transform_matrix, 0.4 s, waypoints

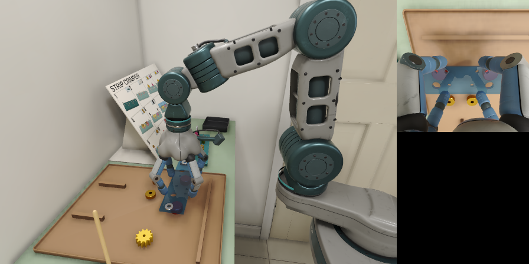R 520 -26 849, 0 0 -100, 67 74 0, 83, tips 0 -51 157, 51 0 157, 0 51 157, -51 0 157. Base. Camera 377 440 1232, 18 -88 -44, -98 -20 0
matrix: -0.743 0.669 -0.001 0.520 0.669 0.743 -0.004 -0.026 -0.002 -0.003 -1.000 0.849; gripper: 0.083; thumb: 0.000 -0.051 0.157; index: 0.051 0.000 0.157; middle: 0.000 0.051 0.157; ring: -0.051 0.000 0.157
base: 0.000 0.000 0.000

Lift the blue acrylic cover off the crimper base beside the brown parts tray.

matrix: -0.744 0.669 0.001 0.521 0.669 0.744 0.000 -0.022 -0.001 0.000 -1.000 0.829; gripper: 0.069; thumb: 0.000 -0.047 0.157; index: 0.044 0.000 0.156; middle: 0.000 0.044 0.156; ring: -0.044 0.000 0.156
